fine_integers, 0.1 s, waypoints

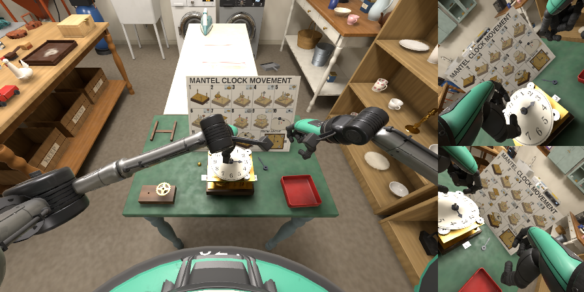R 428 -241 1035, 1 0 -100, 94 34 1, 19, tips 17 23 106, 17 71 107, 6 43 74, -10 40 66, -22 39 60. L 419 -30 1023, 0 1 -100, -98 21 1, 17, tips 18 -25 106, 17 -69 107, 6 -43 74, -10 -40 66, -22 -39 60. Base. Head 0 52. Camera 77 -1 1489, 62 0 -78, 0 -100 0
42815,-24080,103453,18030,25684,78,1939,1702,2281,10616,1693,7101,10737,618,4340,7388,-964,4027,6603,-2155,3869,5982,41928,-3033,102311,-19737,24409,150,1683,1754,-2455,10637,1711,-6941,10740,640,-4336,7445,-992,-4012,6616,-2161,-3884,5964,0,0,0,15,8994

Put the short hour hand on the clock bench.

42727,-23961,103380,18035,25683,77,2020,1698,2281,10610,1759,7057,10801,620,4349,7376,-984,4017,6527,-2139,3868,5991,41929,-3833,101311,-19730,24404,56,1736,1661,-2480,10594,1708,-6874,10742,640,-4355,7464,-997,-4015,6533,-2136,-3880,5968,24,-16,0,-105,8867
